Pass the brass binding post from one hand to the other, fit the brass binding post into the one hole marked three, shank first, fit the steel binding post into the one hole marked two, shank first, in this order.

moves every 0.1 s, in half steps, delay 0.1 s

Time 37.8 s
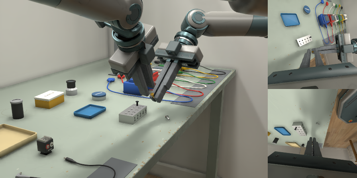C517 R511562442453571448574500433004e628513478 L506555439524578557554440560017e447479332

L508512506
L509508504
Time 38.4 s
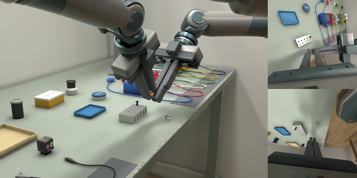C517 R511562442453571448574500433004e628513478 L507557441524578558553440559017e447480334

hold
hold
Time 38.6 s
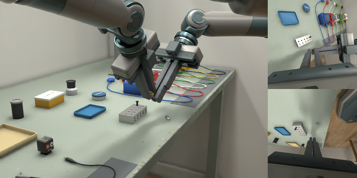C517 R511562442453571448574500433004e628513479 L507557441524578558553440559009e447480334

hold
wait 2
R503498499500500500516
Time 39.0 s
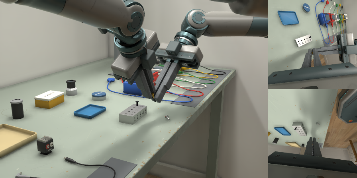C517 R511562442453571448574500433004e628513479 L507557441524578558553440559009e447480334

hold
hold
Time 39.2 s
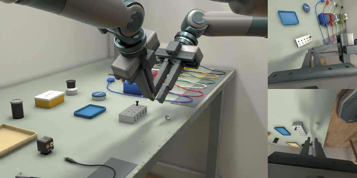C517 R511562442453571448574500433020e628513479 L507557441524578558553440559009e447480334

hold
R513492506 L501496498499500502500
R530484521 L499494497
